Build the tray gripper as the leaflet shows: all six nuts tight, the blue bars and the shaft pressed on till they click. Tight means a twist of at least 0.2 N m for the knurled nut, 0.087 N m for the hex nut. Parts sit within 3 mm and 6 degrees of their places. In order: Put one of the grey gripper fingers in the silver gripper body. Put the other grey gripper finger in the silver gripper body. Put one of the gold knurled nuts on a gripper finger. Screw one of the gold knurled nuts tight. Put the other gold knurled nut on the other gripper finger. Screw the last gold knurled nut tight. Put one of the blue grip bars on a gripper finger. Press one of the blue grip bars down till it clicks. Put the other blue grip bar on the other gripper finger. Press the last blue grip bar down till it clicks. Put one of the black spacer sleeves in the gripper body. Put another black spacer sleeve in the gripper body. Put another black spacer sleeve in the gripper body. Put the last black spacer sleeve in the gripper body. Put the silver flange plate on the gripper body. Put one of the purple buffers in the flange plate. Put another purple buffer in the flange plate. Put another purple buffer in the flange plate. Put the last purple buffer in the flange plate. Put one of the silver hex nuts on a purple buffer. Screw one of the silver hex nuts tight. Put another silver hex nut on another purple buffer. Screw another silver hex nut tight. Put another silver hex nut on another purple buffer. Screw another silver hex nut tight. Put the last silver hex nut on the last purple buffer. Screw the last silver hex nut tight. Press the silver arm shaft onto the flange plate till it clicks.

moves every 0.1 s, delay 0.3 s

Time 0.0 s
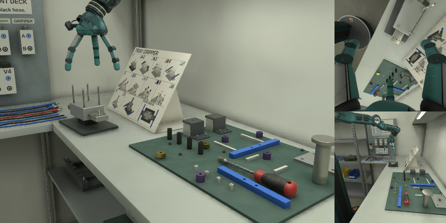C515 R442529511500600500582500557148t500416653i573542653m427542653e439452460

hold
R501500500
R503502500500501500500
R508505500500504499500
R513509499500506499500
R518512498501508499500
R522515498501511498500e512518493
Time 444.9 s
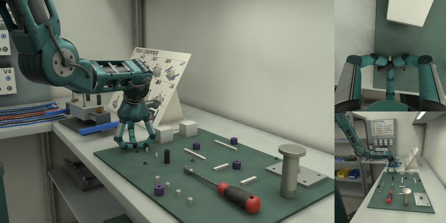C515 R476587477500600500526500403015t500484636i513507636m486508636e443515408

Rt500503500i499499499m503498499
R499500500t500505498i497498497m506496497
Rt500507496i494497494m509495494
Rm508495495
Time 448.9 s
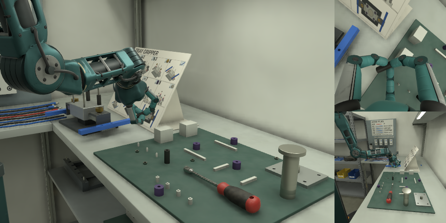C515 R483566494534580549571512431009t500485636i508504635m488507635e437517401

R507493505509496484500m509497494
R507492503508496483500m509497494
R507492501508497483500m509497494
R508492500508497483500m509497494
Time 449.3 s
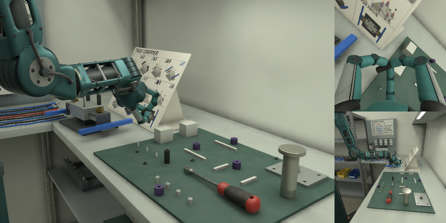C515 R486563498546564562578504438009t500485636i507504635m488507636e436518398

R508492498507498482500m509497494
R507492497506499482500m509497494
R506493495505500481500m509497494
R506493494504500481500m509497494
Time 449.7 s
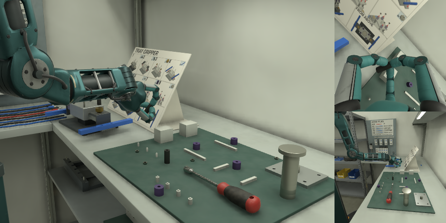C515 R490560499556544571581491442009t500485636i507504635m488507635e434518396

R506494492503500481500m509497494
R506494491502501481500m509497494
R506496489500502481500m509497494
R505499489499502482500m509497494
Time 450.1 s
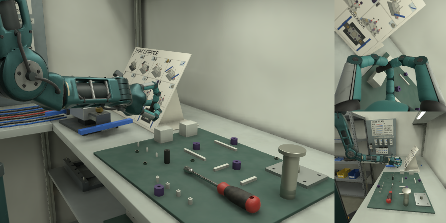C515 R493556497564523573576474441009t500485636i507504635m488507635e432519393

R505509494500501485500m509497494
R506519500500500489500m509497494
R507523503499501493500m509497494
R507521504m509497494
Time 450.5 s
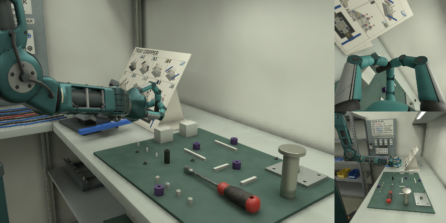C515 R495555492570505572566455439009t500485636i507504635m488507635e430519391

R504513503m509497494
Rm509497494
Rm509498494
Rm509498494
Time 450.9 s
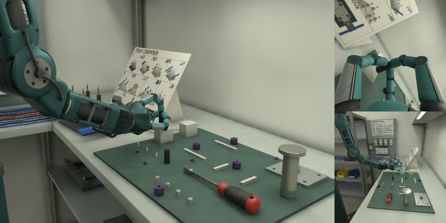C515 R498563493571500571561450439009t500485636i507504635m488507635e434518396

Rm509498495
R500501500m509498495
R500502500m509498495
R500504500i496498497m509498494
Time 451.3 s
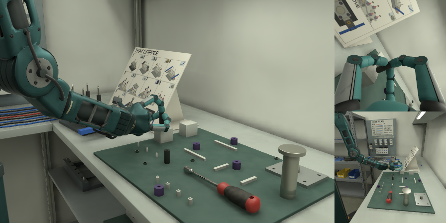C515 R498563493570500571561450439009t500485636i507504635m488507635e435518397

R500505500m509498494
R500506500m509498495
R500503500m509498495
R501497500t500506495m509498495
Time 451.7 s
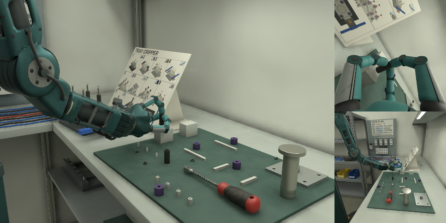C515 R498565493570500571561450439009t500485636i507504635m488507635e436518398

R500495500m509498495
Rm509498495
R499501500t500506496m509498495
R500503500m509498495
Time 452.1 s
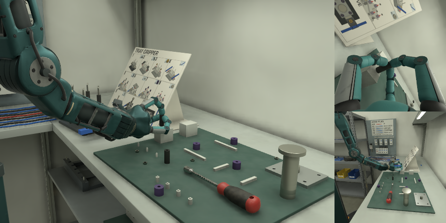C515 R498565493570500571561450439009t500485635i507504635m488507635e436518399

R500504500m509498495
R500503500m509498495
R500503500m509498495
R500503500m509498495
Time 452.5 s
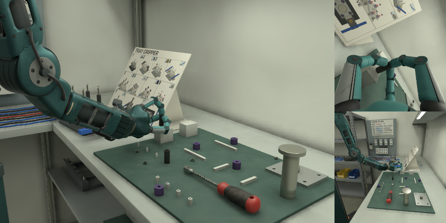C515 R498565493570500571561450439009t500485635i507504635m488507635e436518398

R500503500m509498495
R500503500m509498495
Rm509498495
Rm509498495
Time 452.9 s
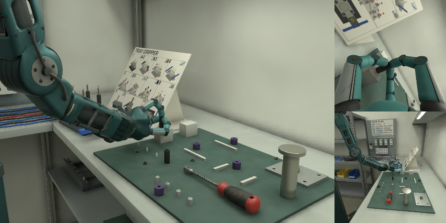C515 R498567493570500571561450439009t500485635i507504635m488507635e437518399

Rm509498495
R500500500m509498495
Rm509498495
Rm509498495
R500501500i496498497m509498495
Rm509498495
R500501500t500505497i497498498m508499496
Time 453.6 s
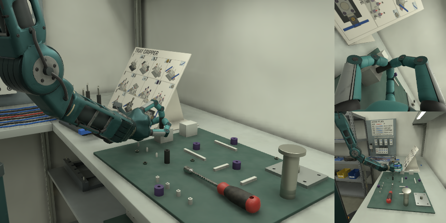C515 R498567493570500571561450439009t500485635i507504635m488507635e437518400

Rt500504498i498499499m507499497
Rm507499497
Rt500505497i497498497m508499495
Rt500503499i498499499m504499498
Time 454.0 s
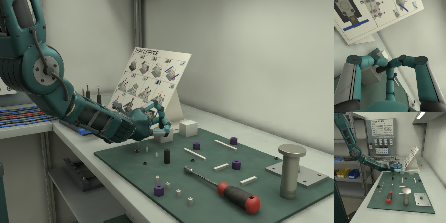C515 R498567493570500571561450439009t500485635i508504635m488507635e437518400

Rt500500499i499500500m501500500
Rt500499500i501500500m499500500
Rt500498500i501501500m499501500
Rt500498500i502501500m498501500
